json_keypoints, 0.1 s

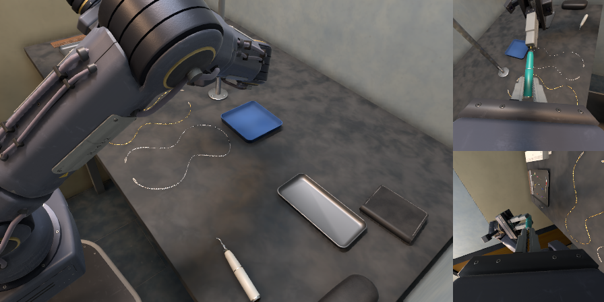R 493 -37 201, -17 95 -25, -10 -27 -96, 4. L 474 56 182, 34 -69 -64, -94 -23 -25, 17. Camera 104 -582 561, 53 47 -71, 70 -71 5
{"right": {"points": [513.3, -151.4, 231.6, 493.8, -33.8, 212.9, 491.2, -40.4, 189.9]}, "left": {"points": [433.5, 139.4, 258.7, 457.1, 52.1, 177.7, 491.6, 60.8, 186.8]}}

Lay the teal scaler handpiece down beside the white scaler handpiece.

{"right": {"points": [513.3, -151.2, 231.8, 493.5, -34.2, 211.4, 491.4, -39.7, 191.9]}, "left": {"points": [433.5, 139.1, 258.7, 465.0, 53.9, 179.6, 483.8, 58.6, 184.6]}}
